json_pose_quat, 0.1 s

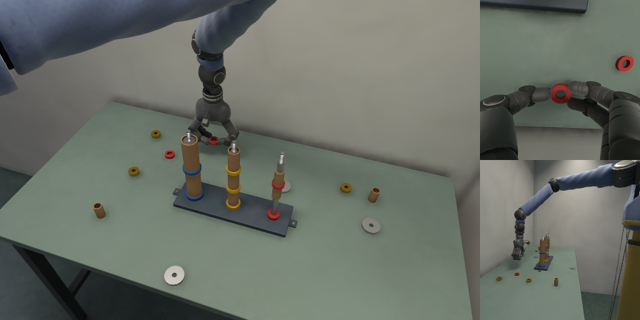R 360 -899 64, 2 0 -100, 87 49 1, 26, tips 0 -25 158, 15 22 160, -15 23 160. Base. Camera -330 -358 859, 51 -49 -71, -68 -74 2
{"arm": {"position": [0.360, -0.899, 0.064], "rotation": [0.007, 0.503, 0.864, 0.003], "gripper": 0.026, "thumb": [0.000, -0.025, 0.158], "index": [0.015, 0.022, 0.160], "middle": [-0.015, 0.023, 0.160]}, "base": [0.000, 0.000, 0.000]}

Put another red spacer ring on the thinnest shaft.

{"arm": {"position": [0.322, -0.894, 0.108], "rotation": [0.004, 0.503, 0.864, 0.005], "gripper": 0.011, "thumb": [0.000, -0.023, 0.157], "index": [0.015, 0.020, 0.159], "middle": [-0.015, 0.020, 0.159]}}
